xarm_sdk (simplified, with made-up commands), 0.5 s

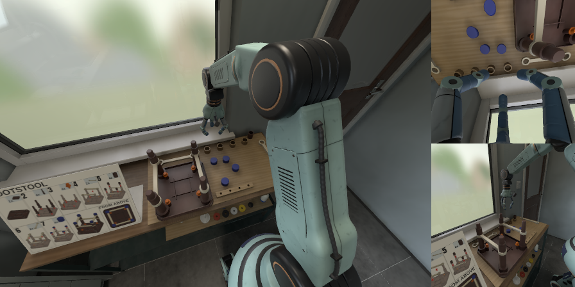R 542 48 258, 2 3 -100, 62 78 4, 56, tips 0 -36 146, 31 18 147, -31 18 146. Base. Camera 44 187 743, 63 -19 -75, -29 -96 0
arm.set_servo_cartesian([542.1, 47.7, 257.7, 177.9, -0.1, 141.6])
arm.set_gripper_position(337)
arm.move_thumb(0.0, -36.2, 146.4)
arm.move_index(31.3, 17.9, 146.5)
arm.move_middle(-31.5, 17.9, 146.2)
base.move(0.0, 0.0, 0.0)

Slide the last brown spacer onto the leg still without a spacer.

arm.set_servo_cartesian([572.0, -58.3, 205.4, 175.5, 0.2, 124.3])
arm.set_gripper_position(338)
arm.move_thumb(0.0, -36.4, 146.3)
arm.move_index(31.5, 17.9, 146.5)
arm.move_middle(-31.6, 17.9, 146.1)
base.move(-0.2, 0.2, 0.0)
